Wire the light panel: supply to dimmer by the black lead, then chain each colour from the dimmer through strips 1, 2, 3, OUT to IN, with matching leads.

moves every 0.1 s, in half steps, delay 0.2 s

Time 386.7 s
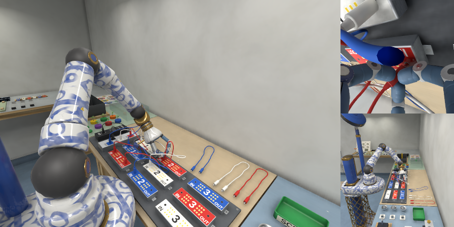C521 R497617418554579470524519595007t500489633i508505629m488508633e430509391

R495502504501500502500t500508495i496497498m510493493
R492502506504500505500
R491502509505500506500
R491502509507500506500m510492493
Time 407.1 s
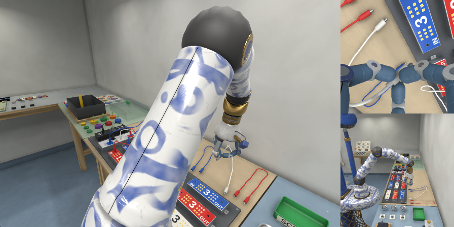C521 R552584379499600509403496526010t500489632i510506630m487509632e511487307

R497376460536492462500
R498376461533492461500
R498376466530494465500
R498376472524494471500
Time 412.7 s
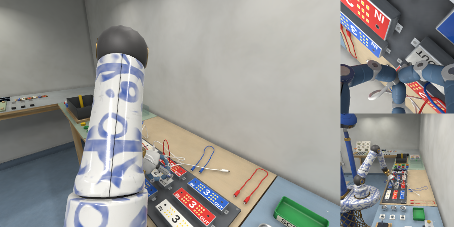C521 R503611380569571514448536577009t500490633i509505630m488510632e480498334

R500496500
hold
hold
R495508504503500501500
R491514509507500501500i499499499
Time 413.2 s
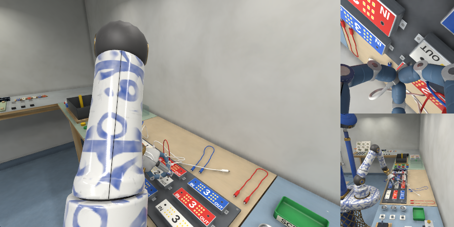C521 R503610380570570514448536577009t500490633i509505630m488510632e480497333

R493512508505500502500
hold
R500500500
hold
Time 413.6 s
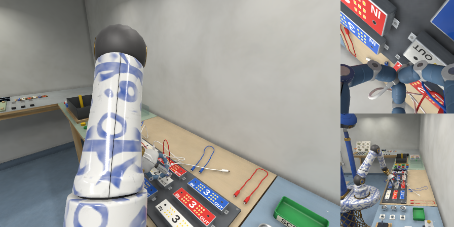C521 R501612382569571516447533578008t500490633i509505630m488510632e479498335

hold
R500504500500502500500
R502510499497504499500
R503512501
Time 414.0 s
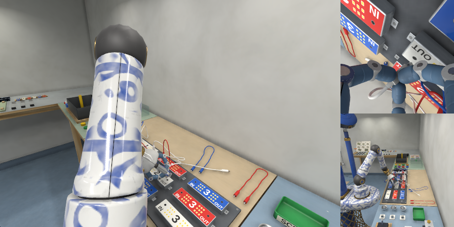C521 R501612382569571516448533579008t500490632i509505630m488510632e479499335

R502510504
R504508505
R504508505
R504506505
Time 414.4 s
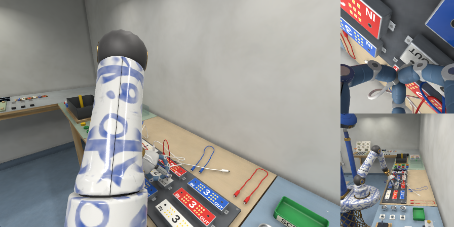C521 R502615382569571514449534579008t500490632i509505630m488510632e479501337

R504504505
R503504503500500504500
R500506500498500510500
R497506499497500512500
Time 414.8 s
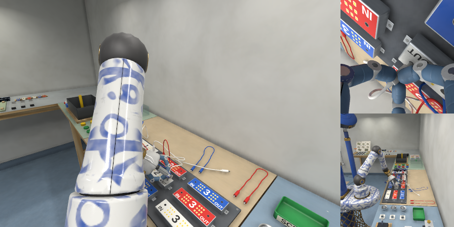C521 R502616383569571514449534579008t500490632i509504629m487510632e479501338

R497504499498500514500t500504497
R500504500499500512500t500505497i499500500m504497497
Rm505496497
R497502499
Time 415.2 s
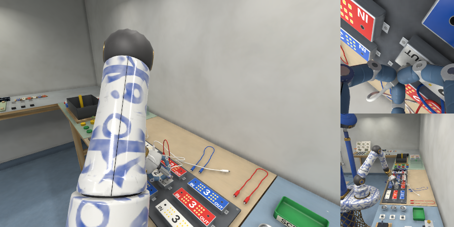C521 R502617383562577513446531578008t500490632i508504629m487509632e482500336

hold
hold
R496500500499500503500t500506496i498499499m506496496
R493500499499500507500t500507495i497498498m507495495
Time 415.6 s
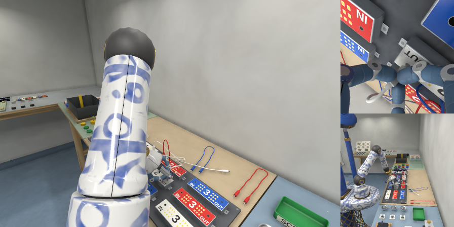C521 R502617383562578513446531578007t500490632i508504629m487509632e483499336

R493502499499500507500
R492504497499500507500m507494495
R495506498i499499500
hold
